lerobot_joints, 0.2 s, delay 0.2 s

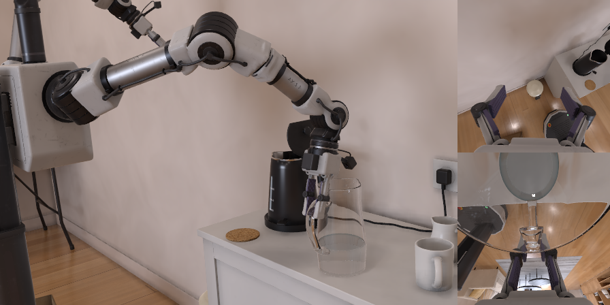R joints 130 56 74 -50 -66 166, 429 -657 969, -29 -1 -96, 1 -100 1, 21. L joints 170 9 105 24 -29 132, 598 231 1352, 61 -29 -73, -44 -90 0, 96. Torso joints 742. Camera -403 -1496 1361, 57 79 -20, 80 -60 -7
{"right_j1.pos": 129.7, "right_j2.pos": 55.7, "right_j3.pos": 74.4, "right_j4.pos": -49.7, "right_j5.pos": -65.8, "right_j6.pos": 165.9, "right_grip.pos": 22, "left_j1.pos": 170.1, "left_j2.pos": 8.6, "left_j3.pos": 104.6, "left_j4.pos": 24.1, "left_j5.pos": -29.3, "left_j6.pos": 132.1, "left_grip.pos": 100, "t1.pos": 741.8}

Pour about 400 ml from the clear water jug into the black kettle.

{"right_j1.pos": 129.9, "right_j2.pos": 55.7, "right_j3.pos": 74.9, "right_j4.pos": -47.6, "right_j5.pos": -66.2, "right_j6.pos": 171.6, "right_grip.pos": 48, "left_j1.pos": 170.1, "left_j2.pos": 8.6, "left_j3.pos": 104.6, "left_j4.pos": 24.2, "left_j5.pos": -29.3, "left_j6.pos": 132.1, "left_grip.pos": 100, "t1.pos": 741.9}
